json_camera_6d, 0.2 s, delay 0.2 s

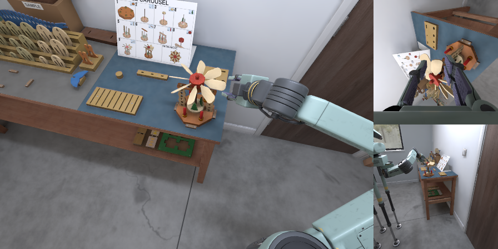R 148 -125 625, -23 -29 93, -15 95 26, 41. Base. Camera 1541, 0 -51 -86
{"arm": {"position": [0.148, -0.125, 0.625], "rotation": [0.960, 0.081, 0.267, -0.153, 0.954, 0.258], "gripper": 0.041}, "base": [0.000, 0.000, 0.000]}

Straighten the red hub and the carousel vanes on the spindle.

{"arm": {"position": [0.138, -0.136, 0.618], "rotation": [0.966, 0.103, 0.236, -0.151, 0.969, 0.197], "gripper": 0.041}, "base": [0.000, 0.000, 0.000]}
